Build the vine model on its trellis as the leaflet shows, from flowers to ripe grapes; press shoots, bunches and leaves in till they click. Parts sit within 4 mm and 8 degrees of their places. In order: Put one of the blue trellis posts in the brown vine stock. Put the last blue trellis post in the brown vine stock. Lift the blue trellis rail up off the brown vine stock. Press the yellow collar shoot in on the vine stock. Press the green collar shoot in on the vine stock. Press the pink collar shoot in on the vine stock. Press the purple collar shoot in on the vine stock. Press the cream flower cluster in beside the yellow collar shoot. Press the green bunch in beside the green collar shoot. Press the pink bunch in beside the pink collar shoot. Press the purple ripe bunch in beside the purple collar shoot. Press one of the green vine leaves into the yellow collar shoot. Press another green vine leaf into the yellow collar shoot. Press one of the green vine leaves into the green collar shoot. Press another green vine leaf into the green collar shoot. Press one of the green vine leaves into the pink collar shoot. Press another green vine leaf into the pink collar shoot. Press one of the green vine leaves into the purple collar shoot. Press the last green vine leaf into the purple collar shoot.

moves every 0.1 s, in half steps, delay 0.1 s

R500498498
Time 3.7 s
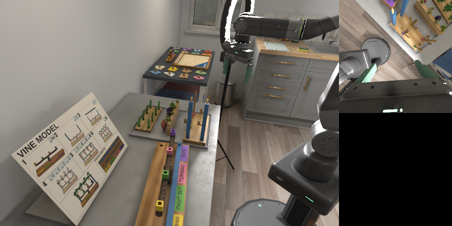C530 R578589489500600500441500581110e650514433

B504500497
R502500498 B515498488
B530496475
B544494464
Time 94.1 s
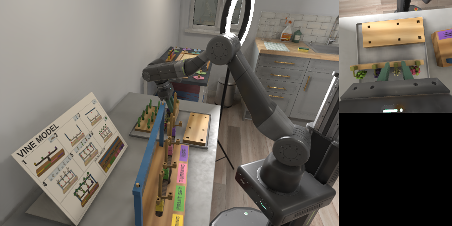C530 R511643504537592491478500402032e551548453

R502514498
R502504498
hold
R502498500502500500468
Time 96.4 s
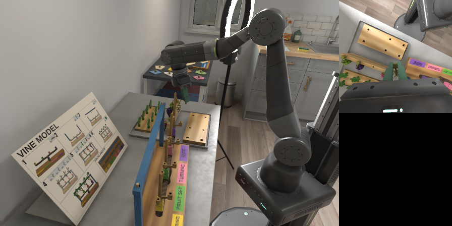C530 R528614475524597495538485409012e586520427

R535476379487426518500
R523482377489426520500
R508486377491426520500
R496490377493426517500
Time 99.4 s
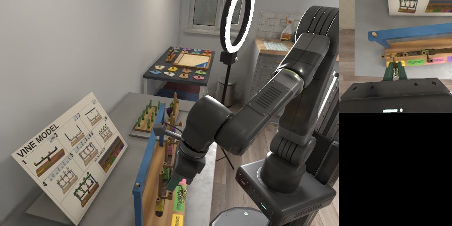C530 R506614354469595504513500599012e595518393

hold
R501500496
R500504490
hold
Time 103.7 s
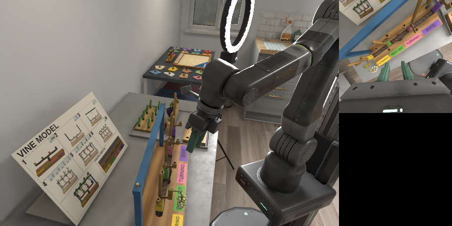C530 R524604389482598501569512571032e618514412

R519490641490570485500
R519490641493570485500
R517494641495570483500
R513498642497570482500
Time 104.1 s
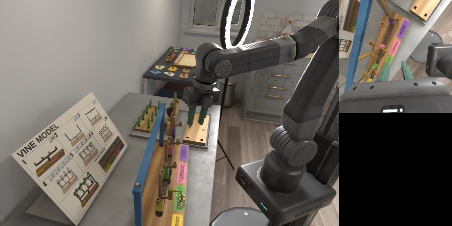C530 R527602415492600499594508533032e619514413

R509506642499570484500
R503512641501570484500
R498522640503570483500
R494530639503570483500
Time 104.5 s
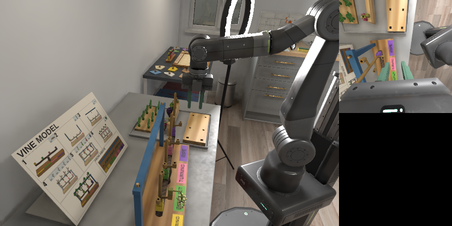C530 R529603448505600497597495476032e604515416

R488536638505568483500
R486542636507566481500
R483546634509564482500
R483546632511564482500
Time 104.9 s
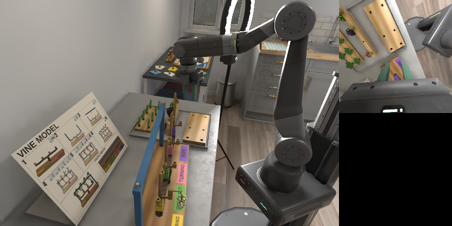C530 R527611477516599494572484432032e584521430

R483546632513564482500
R481548633515564481500
R483548632517564481500
R483546632517562481500
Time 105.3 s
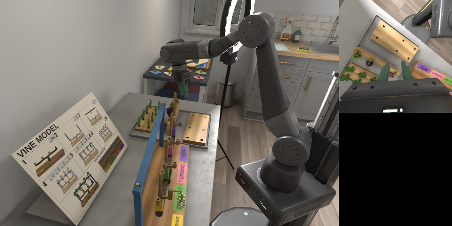C530 R523621505526596493531485406032e567534450

R484546628519560483500
R485546620519556483500
R488550591516544487500
R494556562511528490500
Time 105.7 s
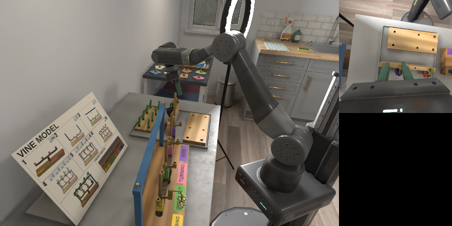C530 R520630531535593491488495401032e555554468

R497546531507514495500
R498534512
R500516500
hold
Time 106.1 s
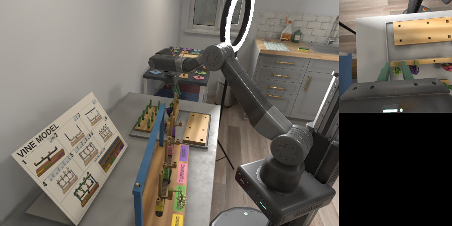C530 R519639537537592491478500402032e552560472

hold
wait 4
R502500498
hold
R502498498
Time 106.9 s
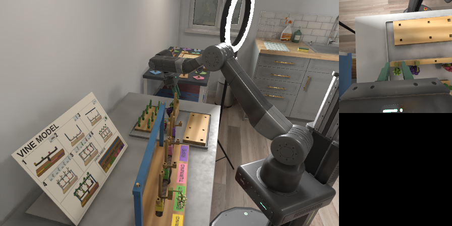C530 R519640537537592492479500402032e552560472

hold
R502500498
R502514498
R501530496
R501534496
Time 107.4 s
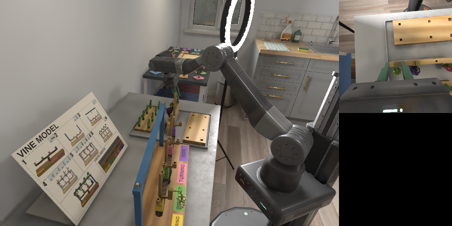C530 R519642537537593492479500402032e552561472

R502528498
R502514500
hold
hold
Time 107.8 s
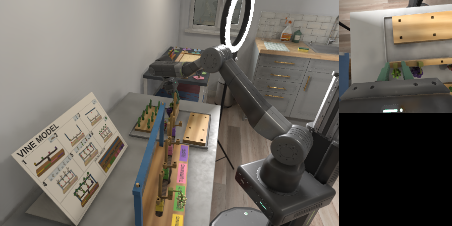C530 R519647537537592492478500402032e551562473

R502498498500500500468
hold
hold
hold
hold
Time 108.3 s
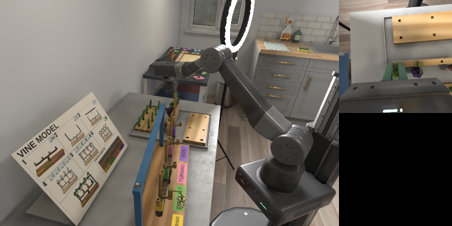C530 R519647537537592492478500402012e551562473

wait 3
R502486500
R502470500
R502442498
R503420493500498502500
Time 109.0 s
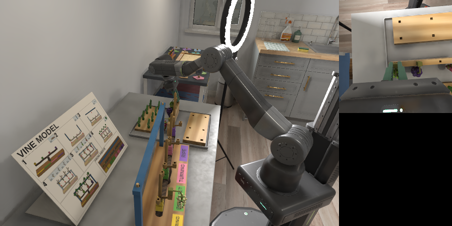C530 R519644537537592491479500402012e551562472

R509406478496490503500
R516410459493478507500
R525434431488462512500
R535462403483446517500
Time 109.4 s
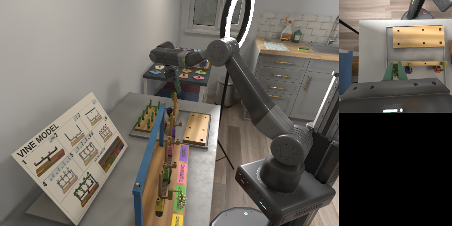C530 R520627533535593492487497401012e556552466

R542478386481434519500
R543484380481430519500
R545486377483430519500
R543488378485428519500
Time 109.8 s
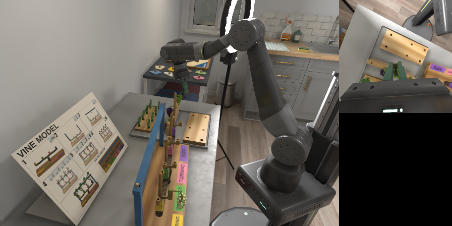C530 R528621510525597494533486407012e571532449

R543486378487428520500
R543486378489428520500
R537486377491428520500
R528486376495426517500
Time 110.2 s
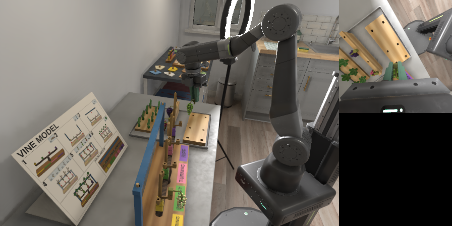C530 R537618484514599496577487438012e590519430

R518486375497426517500
R508486375499426516500
R496486375501426516500
R485486373501426516500
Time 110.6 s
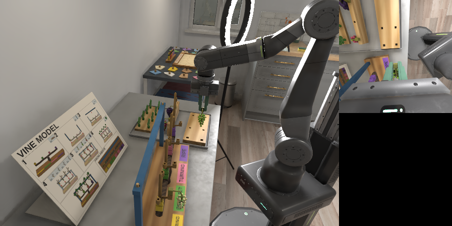C530 R541616458502600499599497488012e610514416

R473486373503426518500
R465486374507426517500
R461484373509426517500
R459484371510426515500
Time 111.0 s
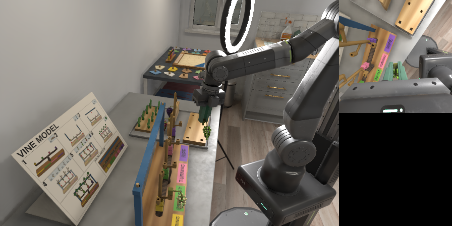C530 R536613428489599502587509548012e625514413

R459484371512426514500
R459486371514426514500
R459486375516430514500
R461486383516434514500
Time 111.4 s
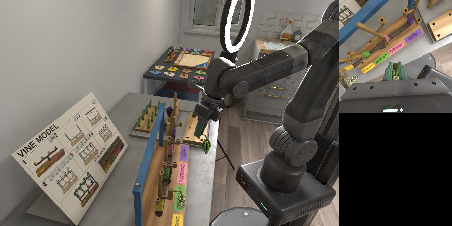C530 R528610401478597503548508587012e622514414

R458492405514446512500
R452498431511460508500
R439510463507478505500
R431520489502490502500
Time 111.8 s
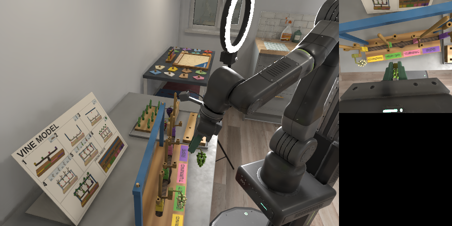C530 R519609383470595504514500599012e613514409

R445524501
R470522503
R490512502
hold
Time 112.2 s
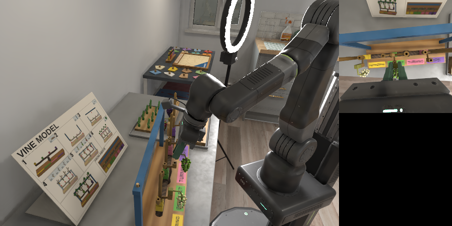C530 R509614383470595504512500599012e605515405

hold
R501502496
R501504494
R501506494
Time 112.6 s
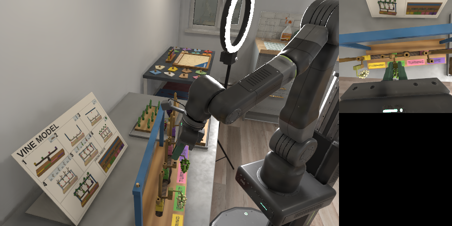C530 R509614382469595504512500599012e604515405

hold
R500504500
R500504502
R500508502
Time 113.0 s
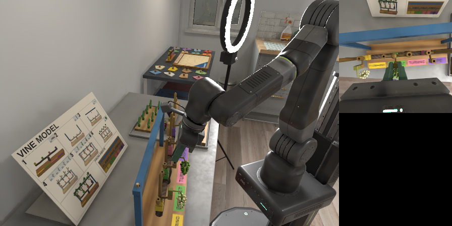C530 R509615382469595504512500599012e604515404

R502508502
hold
R502500500
hold
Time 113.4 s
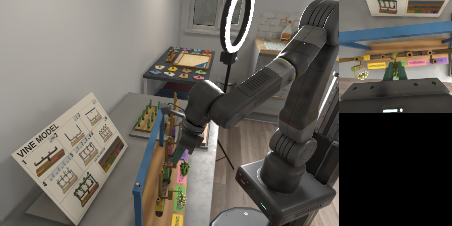C530 R509617382469595504512500599012e603515404

hold
R502508500
R502516500
hold
hold
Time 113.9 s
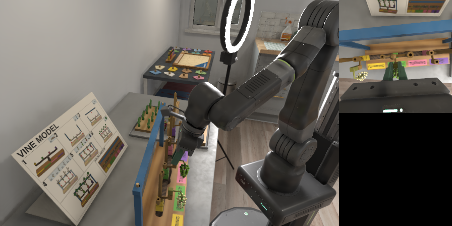C530 R509618382469595504512500599012e602515404

hold
R502500500
R502498500
R502496500
hold
hold
R502500500
R502504500500500500520
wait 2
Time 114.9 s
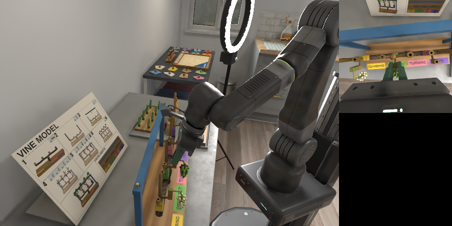C530 R509618382469595504512500599012e602515404

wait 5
R500500502
hold
hold
hold
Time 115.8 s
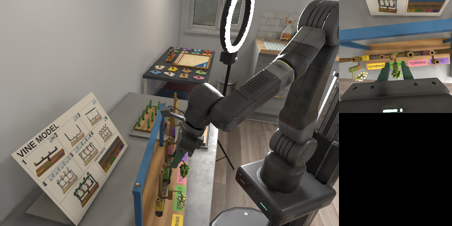C530 R509619382469595504512500599032e602515403

R508484501
R518466499
R542450497
R561446500498504500500
R559456515495516497500
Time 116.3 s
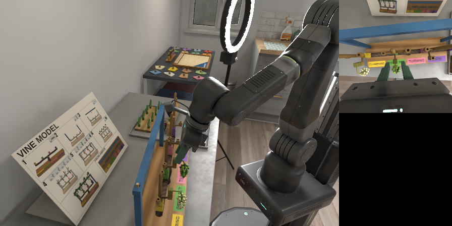C530 R515612382469595504512500599032e612514409

R544472533491528493500
R527488556484546490500
R518496576482562487500
R516500587481570485500
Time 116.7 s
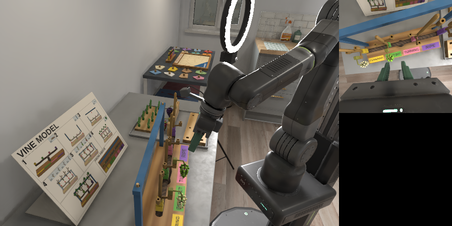C530 R524606391475597502538508592032e620514413

R517500590483572484500
R517498592486574486500
R517496590488574486500
R517498590489574484500
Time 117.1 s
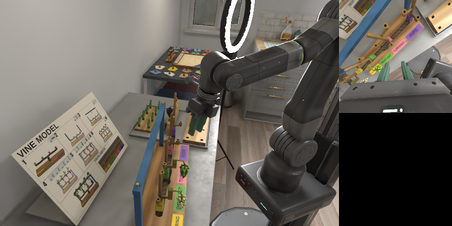C530 R527606410486599500580511559032e621514413

R517498590491576483500
R517498590495576483500
R517498590497574482500
R515498593499574482500
